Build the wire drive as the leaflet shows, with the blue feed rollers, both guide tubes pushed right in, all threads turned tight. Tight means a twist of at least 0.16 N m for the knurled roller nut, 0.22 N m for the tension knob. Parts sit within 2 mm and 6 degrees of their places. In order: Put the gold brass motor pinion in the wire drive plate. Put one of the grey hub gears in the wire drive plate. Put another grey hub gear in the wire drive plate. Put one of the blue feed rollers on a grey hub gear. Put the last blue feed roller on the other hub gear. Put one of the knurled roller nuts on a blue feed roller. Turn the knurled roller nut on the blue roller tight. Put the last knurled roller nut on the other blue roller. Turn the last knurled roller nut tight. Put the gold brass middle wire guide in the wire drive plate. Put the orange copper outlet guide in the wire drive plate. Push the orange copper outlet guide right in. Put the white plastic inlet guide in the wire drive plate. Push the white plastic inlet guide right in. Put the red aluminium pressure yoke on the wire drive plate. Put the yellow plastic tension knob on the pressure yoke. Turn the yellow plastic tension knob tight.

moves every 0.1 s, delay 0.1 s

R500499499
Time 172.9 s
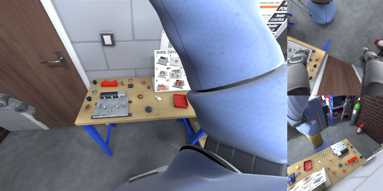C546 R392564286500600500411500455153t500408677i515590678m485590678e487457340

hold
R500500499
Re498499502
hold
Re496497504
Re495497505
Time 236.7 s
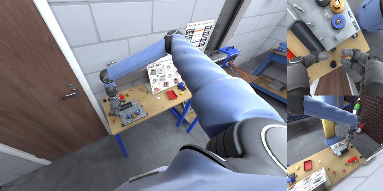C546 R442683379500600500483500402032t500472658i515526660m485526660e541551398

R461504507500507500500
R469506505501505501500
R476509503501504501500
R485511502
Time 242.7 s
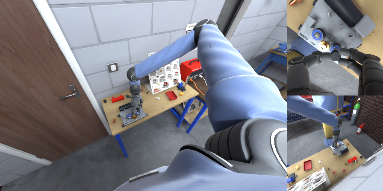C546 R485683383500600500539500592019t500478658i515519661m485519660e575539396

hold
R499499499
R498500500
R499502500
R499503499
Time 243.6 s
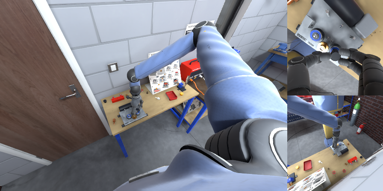C546 R485685384500600500540500592019t500478658i515519661m485519660e575541396

R499502498
R499502498
hold
R499500499
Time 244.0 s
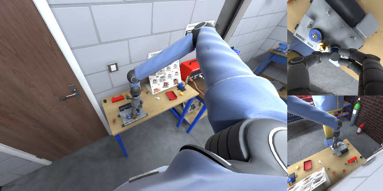C546 R485687384500600501540499592020t500477658i515518660m485519660e574542396

hold
hold
R499500499499514500500
R499500499499530500500e506508499
R499500499500541501500
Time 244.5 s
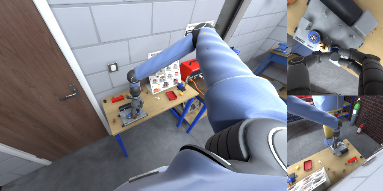C546 R485686384501600501558499582020t500477658i515518660m485519660e575543396

R499500499500546501500e508511499
R499500499499549500500
R499500499499550500500
R499500498500550501500
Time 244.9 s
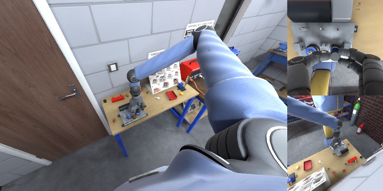C546 R485686384501600500597499526020t500477658i515518660m485519660e577547396

R499500498501550501500
R499500498500550500500
R499500498500550501500e505508499
R499500498500550501500
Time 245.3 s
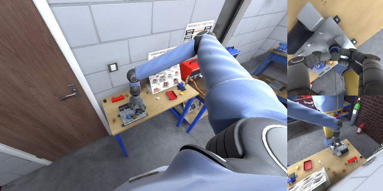C546 R485686384501600500593499463020t500477658i515518660m485519660e579551396

R499500498501550501500
R499500498501550501500e507512498
R498500498501550500500
R498500499500549500500
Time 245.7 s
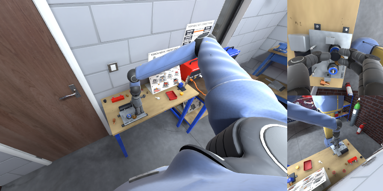C546 R485686384500600500543500410020t500477658i515518660m485519660e581554395

R498500499501549501500e506510498
R498500499501550501500
R498500499501550500500
R498500499501549500500e502509499
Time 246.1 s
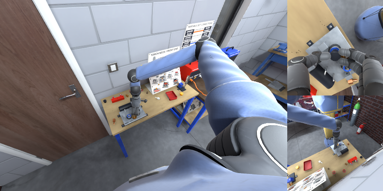C546 R485687384500600499472499404020t500477658i515518660m485519660e583558395

R498500499501550500500
R498500499501550500500
R498500499501549499500e502509499
R498500499501549499500
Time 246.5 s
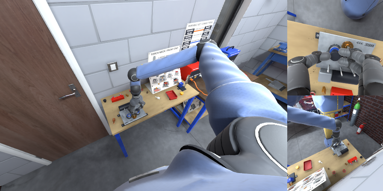C546 R485685384499600500415499447020t500477658i515518660m485519660e585561394

R498500500501550499500
R499500500501550500500i500487493e502509498
R499500500501550499500
R499500500500550499500
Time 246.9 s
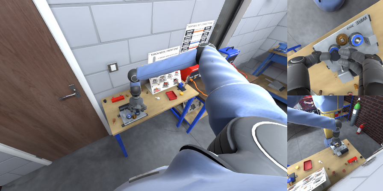C546 R485687384499600500401499517020t500477658i515518660m485519660e586566394

R499500500500549500500i500487494m500487493e501506499
R499500500500546499500t500508497i500494497m500493497e496494502
R499500500500541499500t500499500i500500501m500500501e496491502
R499500500500528499500t500498500i500502500m500502500
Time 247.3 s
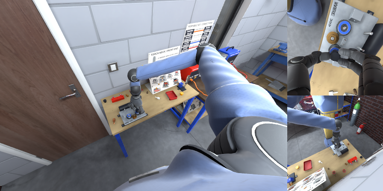C546 R484686384500600500435500576020t500476659i515518660m485519660e586565394

Rt500497500i500503500m500503500
R499500499500503500500t500497500i500505500m500505500
Rt500497500i500506500m500506500
R500499498t500497500i500505500
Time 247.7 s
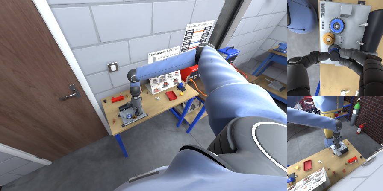C546 R485687384500600500450500587028t500472659i515521660m485522660e585566394

Rt500499500
Rt500501500i500502500
Rt500502500
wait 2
R500497498500486500500e498494501
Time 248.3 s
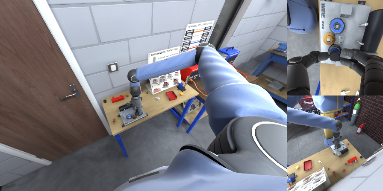C546 R485687384500600500450500587032t500472659i515526660m485526660e586566394

R500496498500471500500
R499496499500460500500
R500497499500455500500
R500498498500453500500e498494500
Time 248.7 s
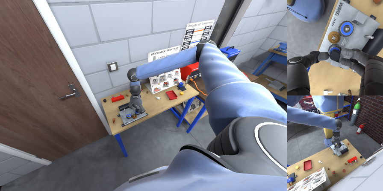C546 R485685384500600500417500556032t500472659i515526660m485526660e585562394

R499498499500452500500
R499498499500452500500e497491501
R500500498500452499500
R499498499500452500500
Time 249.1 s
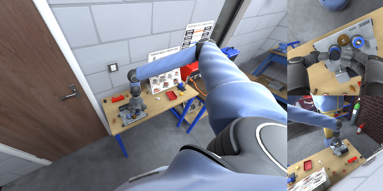C546 R485686384500600500401500489032t500472659i515526660m485526660e584559395

R500498499500452500500
R500499499500451500500
R499499499500451500500e495490501
R499499499500451500500
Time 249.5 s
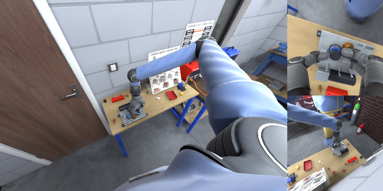C546 R485686384500600500433500426032t500472659i515526660m485526660e583557395

R499498499500450500500e497489501
R500498499500450500500
R499498499500450500500e495490501
R500499498500450500500
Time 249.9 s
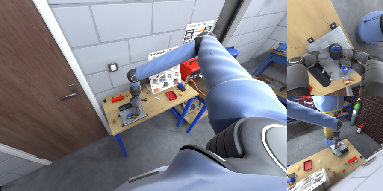C546 R485687384500600500510500400032t500472659i515526660m485526660e580551396

R499498499500450500500
R500499498500451500500e497494500
R499498499500450500500
R500498499500450500500e495491500
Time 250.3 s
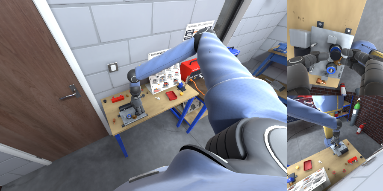C546 R485686384500600500568500427032t500472659i515526660m485526660e579548396

R499498499500451500500
R499499498500451500500e494489501
R500499498500450500500
R500498499500450500500t500502500i500498500m500498500
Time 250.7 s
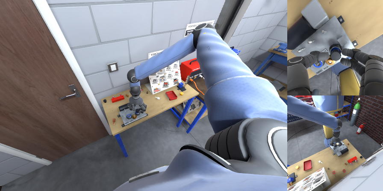C546 R485687384500600500600500501032t500472659i515526660m485526660e575543396

R500499498500455500500t500505500i500495500m500495500e503507499
R499498499500462500500
R500499499500475500500t500504500i500495500m500495500e504508499
R499497499500489500500t500498500i500495500m500495500
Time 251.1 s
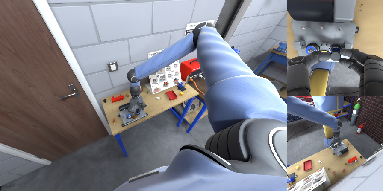C546 R484685384500600500585500553023t500476659i515521660m485522660e576542396

Ri500495500m500500499
Ri500495500m500501500
R499499499500501500500t500505498i500497498m500496498
R499499499500511500500t500511495i500493496m500491496
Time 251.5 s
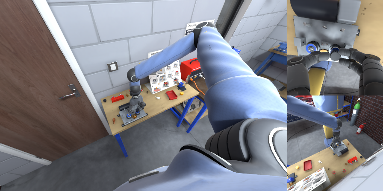C546 R485685384500600500584500555023t500475658i515518661m485521660e576542396

R499499498500524500500t500515493i500489494m500487495
R500499498500537500500t500511494i500491495m500489495
R500499498501545500500t500512494i500489494m500488495e506510499
R499499498501549500500t500514493i500488494m500486494
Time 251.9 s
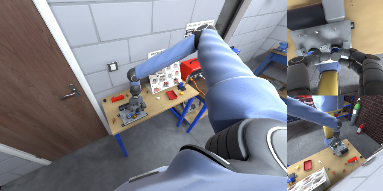C546 R485685384500600500598500518020t500477658i515518660m485520660e578544396

R499498498500550500500t500514492i500487493m500486493
R499499498500550500500e506511500
R499499498500550500500
R498499498501550500500
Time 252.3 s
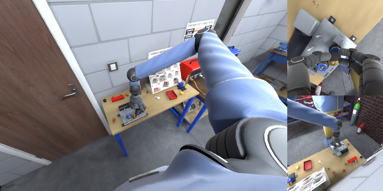C546 R485686384500600500585499447019t500478658i515518660m485520660e579549395

R499499498501550500500
R498499498501550501500e506509499
R498499498501550501500
R498499498501550500500
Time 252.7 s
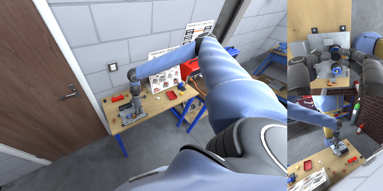C546 R485685384500600500527500404019t500478658i515518660m485520660e581553395

R498499499501550500500e504509499
R498499499501550500500
R498499499501550500500
R498499499501550500500e502508499
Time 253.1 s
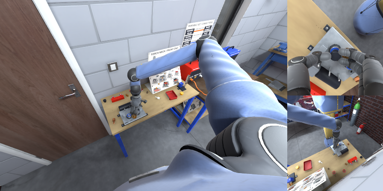C546 R485685384500600500455500411019t500478658i515518660m485520660e583556395

R498499500501549500500
R498499500501548499500
R498499500501548499500
R498499500501548500500e503507499
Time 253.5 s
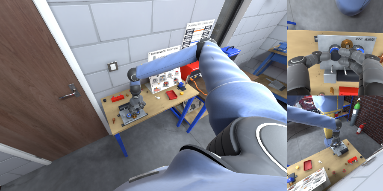C546 R485684384500600500404500470019t500477658i515518660m485520660e585561395

R498499500501548500500
R499499500500548499500
R499499500500548499500e502507499
R499499500500548499500
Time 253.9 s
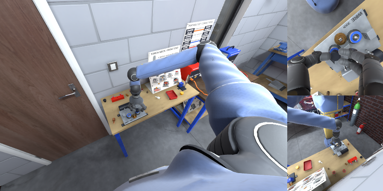C546 R485684384500600500405500532019t500477658i515518660m485520660e586562394

R499499500501546500500t500509496i500492496m500491496e500499500
R499499500501541500500t500502499i500499499m500498499e499492501
R500499500500531500500t500499500i500501500m500501500e497491501
R500499500499517499500t500498500i500503500m500503500
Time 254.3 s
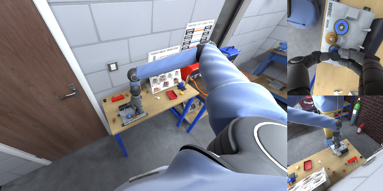C546 R485685384500600501446499584021t500476658i515518660m485520660e585562394

Rt500497500i500504500m500504500
R499498500500500500500t500496500i500508500m500505500
Rt500496501
Rt500497501i500504500
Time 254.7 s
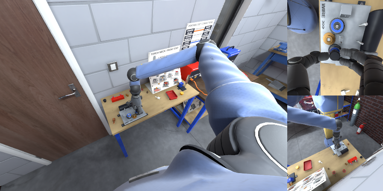C546 R485685384500600500450500586029t500472658i515523660m485524660e585561394

R500499498t500500501
hold
Rt500502500
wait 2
R499498499500486500500
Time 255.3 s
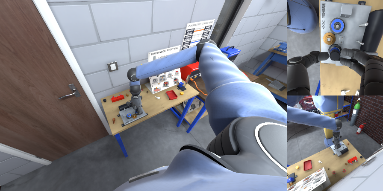C546 R485685384500600500449500586031t500472659i515526660m485526660e585561394

R499498499500471500500
R500498499500461500500
R500499498500455500500e500494500
R500499498500453500500
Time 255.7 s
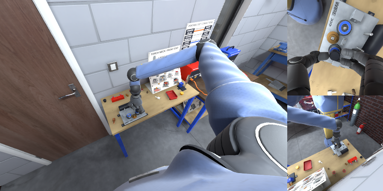C546 R485685384500600500417500556031t500472659i515526660m485526660e584559394

R500499499500452500500e497491501
R500500499500452500500
R499498499500452500500
R499497499500452500500
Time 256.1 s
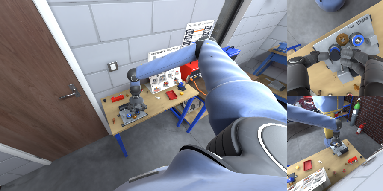C546 R485685384500600500401500489031t500472659i515526660m485526660e583556395

R500499499500452500500
R500499499500451500500e496489502
R499498499500451500500
R498497499500450500500
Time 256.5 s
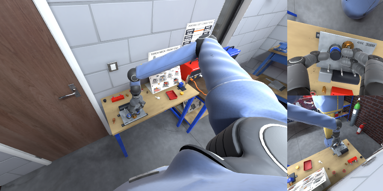C546 R485685384500600500426500432031t500472659i515526660m485526660e582554395

R500499498500450500500e496493501
R500499499500450500500
R499498499500450500500e496490500
R500499498500451500500
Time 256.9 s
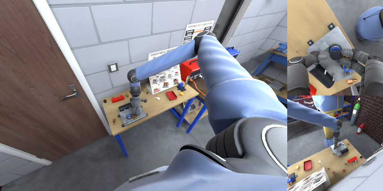C546 R485687384500600500501500400031t500472659i515526660m485526660e579551396

R500498499500451500500e497492500
R499497499500450500500
R499499498500450500500e494489501
R499499498500450500500
